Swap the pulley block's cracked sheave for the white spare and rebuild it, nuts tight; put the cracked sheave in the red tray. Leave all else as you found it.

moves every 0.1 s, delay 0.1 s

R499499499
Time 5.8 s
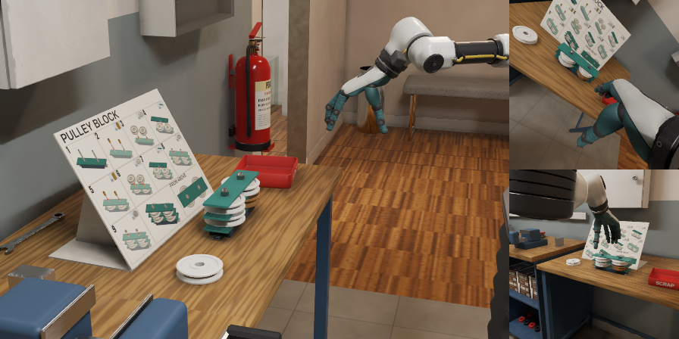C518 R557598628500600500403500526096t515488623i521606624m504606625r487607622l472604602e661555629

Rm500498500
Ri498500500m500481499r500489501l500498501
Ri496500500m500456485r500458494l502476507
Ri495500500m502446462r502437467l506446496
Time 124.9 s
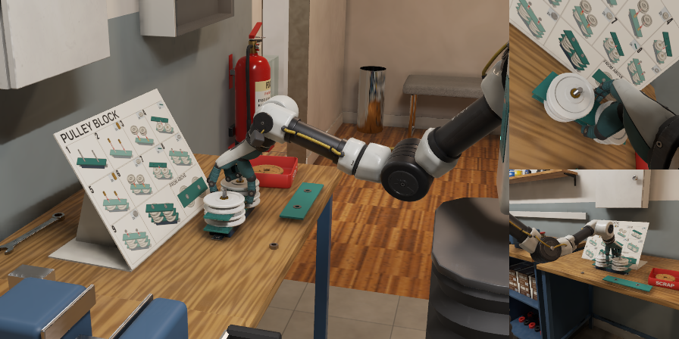C518 R489638623502600501404502529071t515504624i524591626m506589625r490542558l478541554e576604574

Rt500501500i500497500m500501500r500499506l501498504
Rm500498500r500499505l500499504
Rt500502500m500497500l500500502
Rl500500502
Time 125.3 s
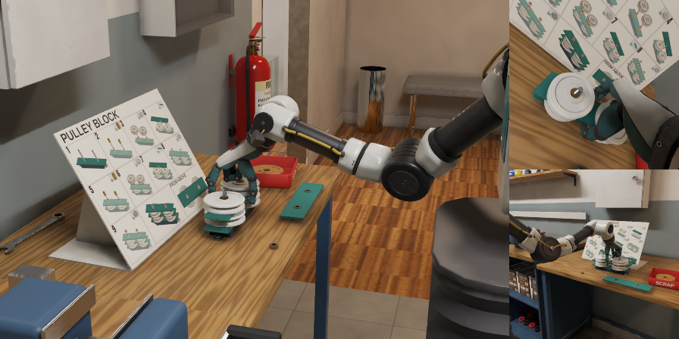C518 R489638623502600500404502529070t515505624i524589626m506589625r490540565l478539559e576604574

R501496498r500500501
R500489498499500502500
R500481499
R500474499
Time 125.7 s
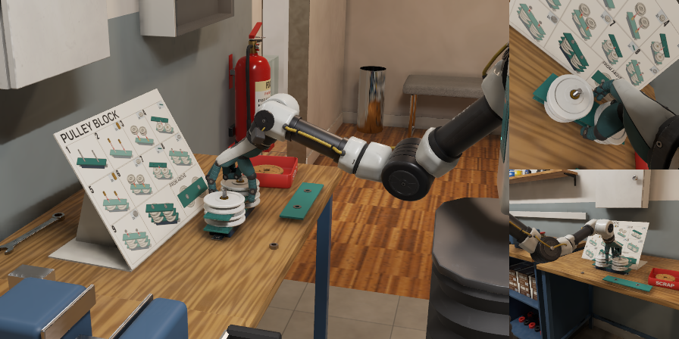C518 R488635623500600499404501529068t515505624i524589626m506588625r490540566l478539560e576604575

R500471499
R500472499
R501478499
R501487499
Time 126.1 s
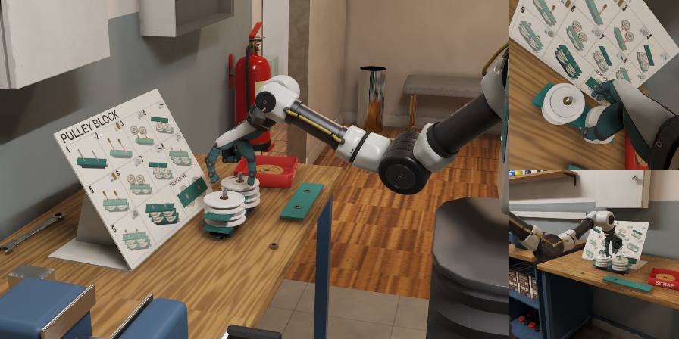C518 R488625623500600500404500529068t515505624i524589626m506588625r490540566l478539560e575601576

hold
hold
hold
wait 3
R506489501
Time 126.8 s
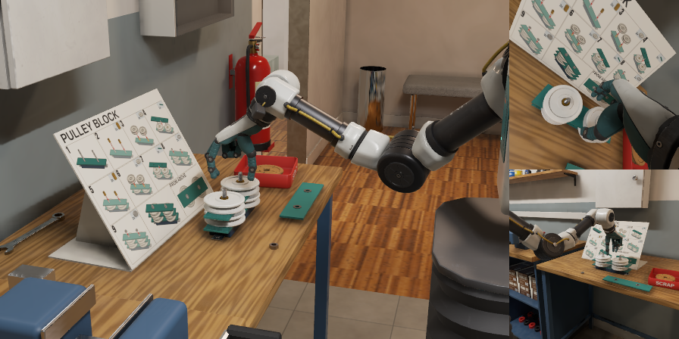C518 R488624623501600499404501529068t515505624i524589626m506588625r490540566l478539560e575601577

R514482506
R528486516
R541497524
R548503529
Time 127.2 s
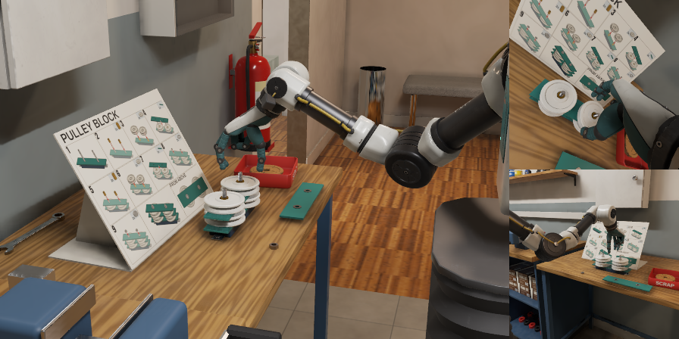C518 R498620629501600500404501529068t515505624i524589626m506588625r490540566l478539560e585600584

R548504529
R548504529
R547505528500500501500
R542510525
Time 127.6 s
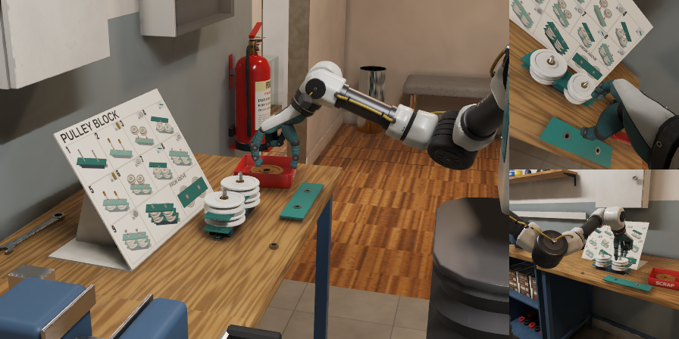C518 R515623640500600500404500529068t515505624i524589626m506588625r490540566l478539560e603596594

R537518521
R527527515
R517530509
R508529504
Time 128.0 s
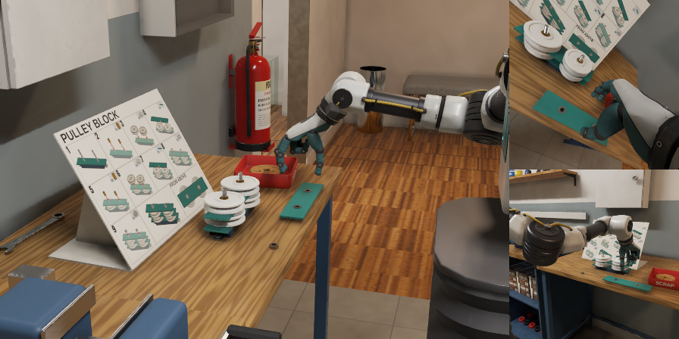C518 R529633649499600500404500529068t515505624i524589626m506588625r490540566l478539560e621587601

R503525501
R501515499
hold
hold
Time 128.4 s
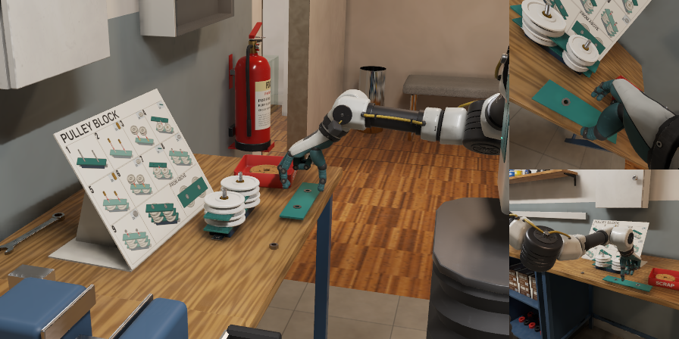C518 R530640650500600499404500529068t515505624i524589626m506588625r490540566l478539560e620590599

R500498498
hold
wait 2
R500507499501501500500
R500516499
